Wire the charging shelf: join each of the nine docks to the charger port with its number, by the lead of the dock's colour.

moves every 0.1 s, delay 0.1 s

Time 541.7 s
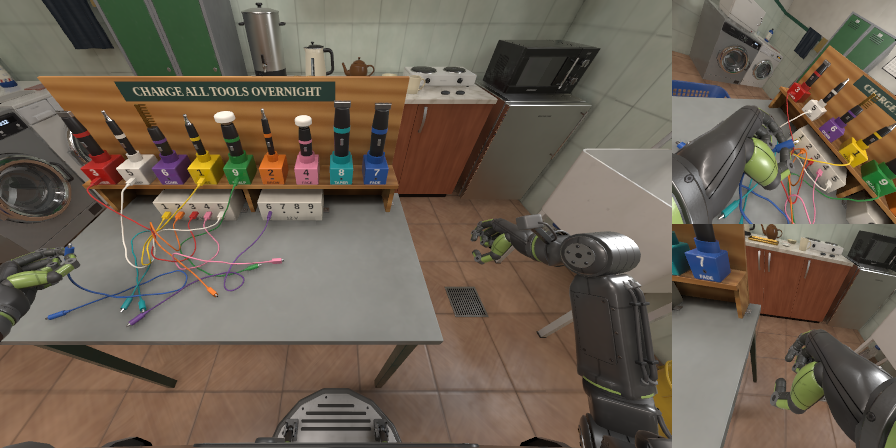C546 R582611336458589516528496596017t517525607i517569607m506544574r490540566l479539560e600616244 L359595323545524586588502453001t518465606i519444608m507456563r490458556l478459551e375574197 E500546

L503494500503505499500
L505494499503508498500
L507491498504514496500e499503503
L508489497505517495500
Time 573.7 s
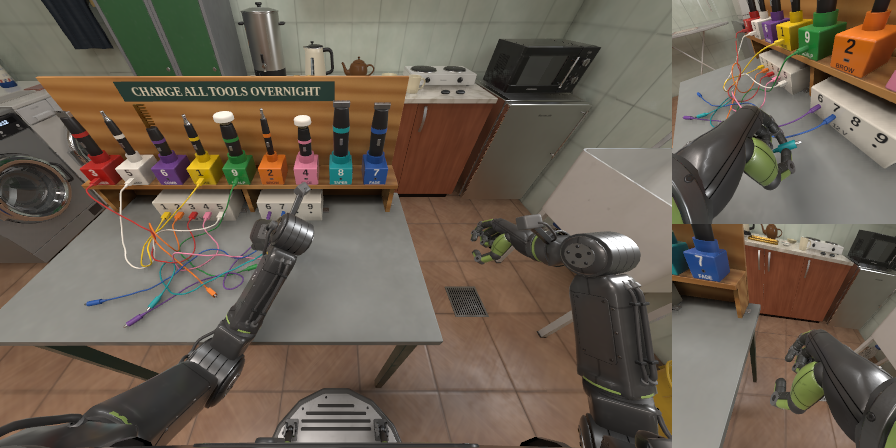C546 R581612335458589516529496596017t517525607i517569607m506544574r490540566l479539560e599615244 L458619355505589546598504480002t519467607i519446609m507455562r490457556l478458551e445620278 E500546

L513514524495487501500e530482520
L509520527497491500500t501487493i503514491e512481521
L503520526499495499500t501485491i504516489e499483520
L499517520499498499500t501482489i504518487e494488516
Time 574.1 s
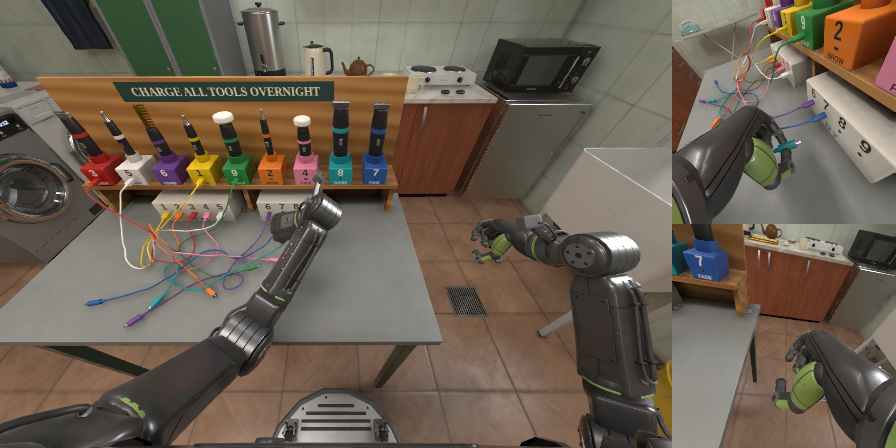C546 R581612335458589516528496596017t517525607i517569607m506544574r490540566l479539560e599616243 L462626366497592540600505498002t519467607i519446609m507455562r490457556l478458551e452612287 E500546

L498510511t502480488i505520486e495493509
L499503504t502478486i505521484e498497503
Lt502479487i505520485
Lt501483490i504517489m500500499r499499499l500500499
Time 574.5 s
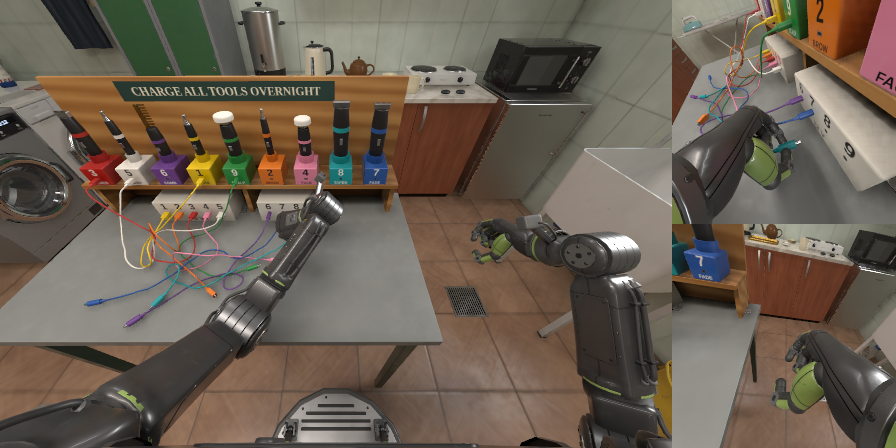C546 R581612335458589516528496596017t517525607i517569607m506544574r490540566l479539560e599615243 L463630371497592539600504499001t519467607i519446609m507455562r490457556l478458551e451610289 E500546

Lt501488493i503513492
Ll501500500
hold
L497499499m500500501r500500501
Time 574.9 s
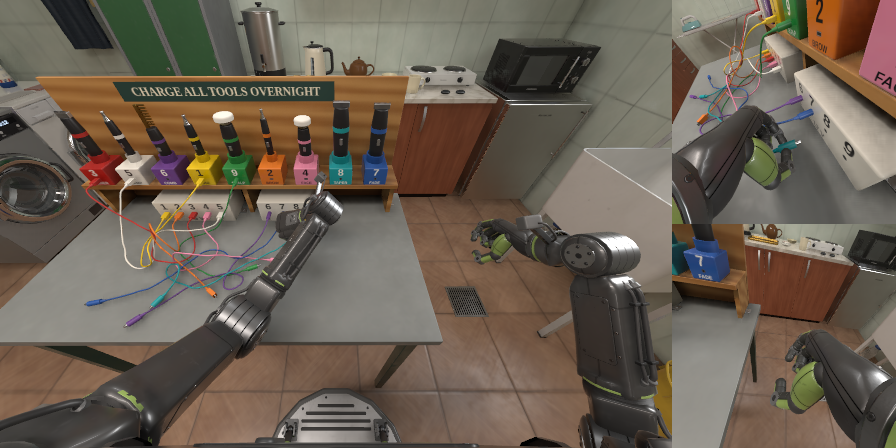C546 R581612335458589516528496596017t517525607i517569607m506544574r490540566l479539560e599615243 L463630371497592539600504498002t519467607i519446609m507455562r489456555l478458550e451610289 E500546

hold
hold
L499499501
L500500509502499500500e499493508
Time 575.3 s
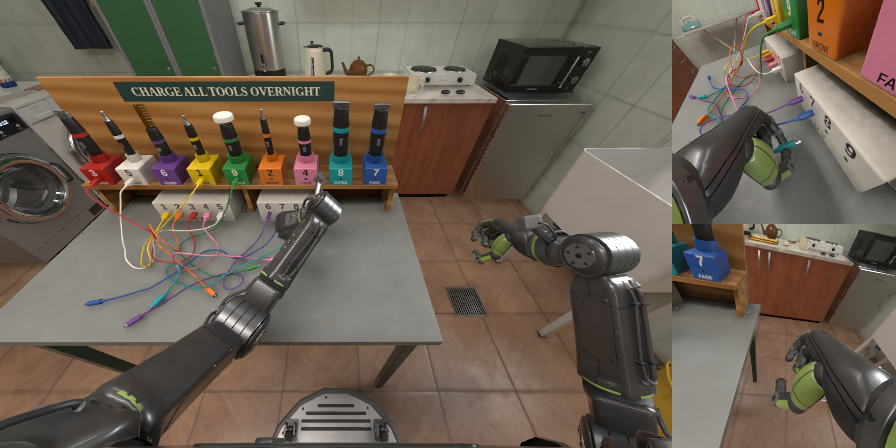C546 R581612335458589516528496596017t517525607i517569607m506544574r490540566l479539560e599615243 L462630371497592539600504498002t519467607i519446609m507455562r489456556l478458551e450610289 E500546

L501500518503498500500e499486514
L500500521503498499500e499482516
L500500520t500487492i503514491e499482515
L499499513501500499500t501484491i504516490e499487511
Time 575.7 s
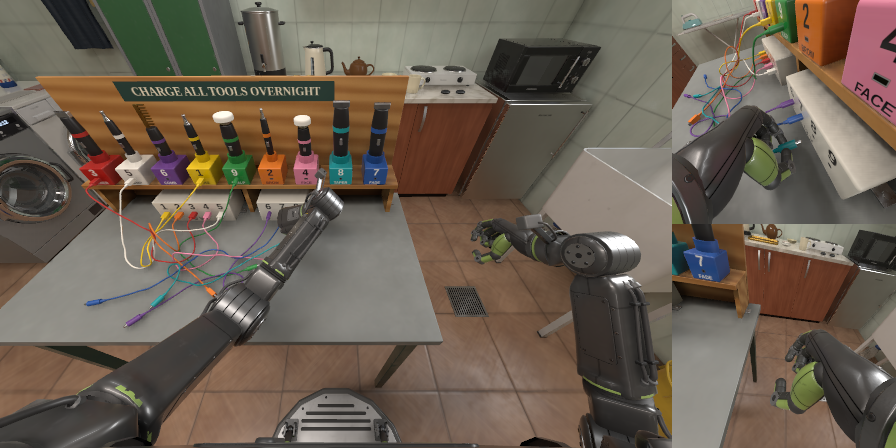C546 R581612335458589516528496596017t517525607i517569607m506544574r490540566l479539560e599616243 L462630378496590543600504501002t519467607i519446609m507455562r489456556l478458551e450603295 E500546

L499499506t501488493i503513492e499492507
L500497502e498494505
L500497501e498495504
L499499501e498496504
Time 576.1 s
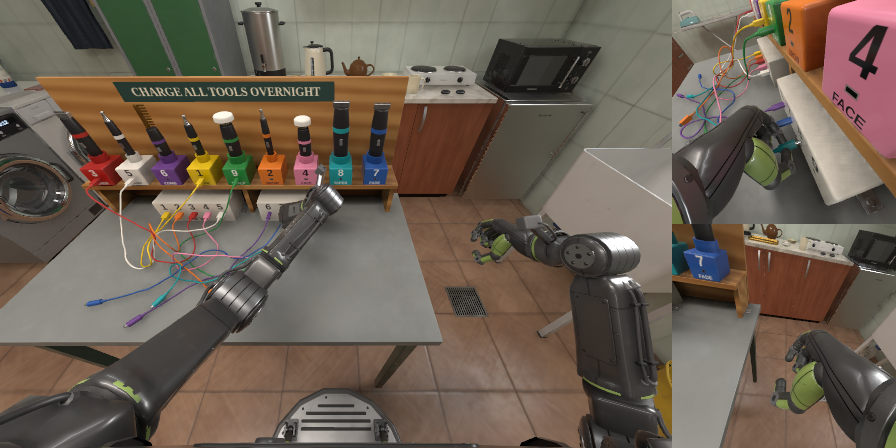C546 R581612335458589516528496596017t517525607i517569607m506544574r490540566l479539560e599616243 L463630382497590543600503501002t519467607i519446609m507455562r489456556l478458551e449601298 E500546

L498501501t501486492i503515490e497497503
L498500502t501483490i504517488e498496504
L499498503t502481489i505519487e499495504
Lt503479487i505521485e500496503
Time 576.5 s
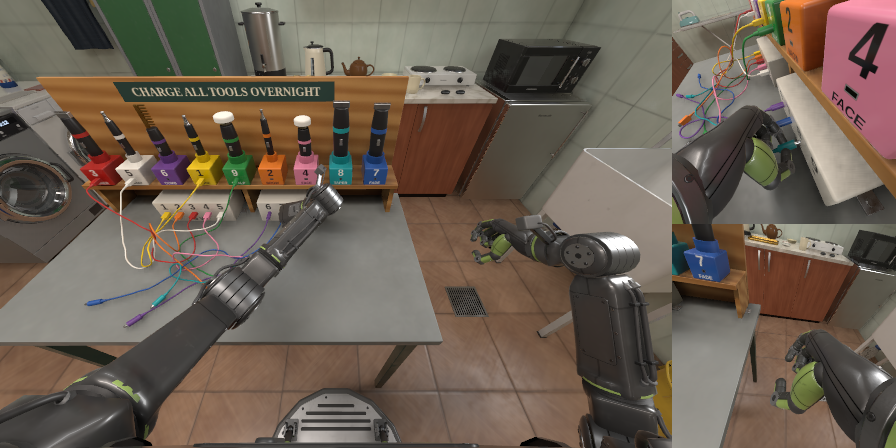C546 R581612335458589516528496596017t517525607i517569607m506544574r490540566l479539560e599616243 L462631382497590543600503501001t518466607i519446609m507455562r489456556l478458551e447599299 E500546

Lt504477485i506522483
Li506523482
Lt504477484
L500498502501499500500
